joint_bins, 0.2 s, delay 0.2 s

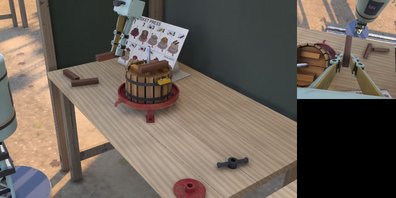R joints 13 37 110 -6 53 -11, 617 -168 989, -34 0 -94, -4 100 1, 27. Torso joints 153. Camera -70 -1513 1531, 47 74 -47, 84 -54 0

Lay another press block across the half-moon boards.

135 132 109 127 143 123 0 128
